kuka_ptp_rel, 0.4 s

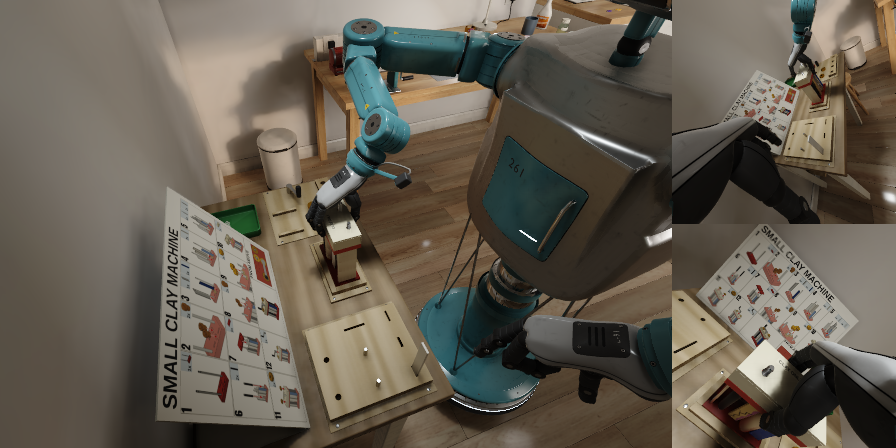R joints 104 37 -104 119 51 -77 91, 502 -124 151, 0 0 -100, 100 -3 0, 53, tips 15 12 124, 23 80 125, 6 80 125. L joints 84 85 -60 129 99 -65 -1, 400 281 253, 1 0 -100, -69 72 0, 72, tips 15 12 123, 16 -105 123, 6 -44 74. Torso joints 284. Base. Camera 658 340 667, -22 -65 -72, -94 35 -3

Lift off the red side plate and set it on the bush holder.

R: PTP_REL {A1 3.74, A2 0.63, A3 3.55, A4 0.64, A5 5.83, A6 -2.64, A7 -2.71}
R: GRIP(38.5)
L: GRIP(71.7)
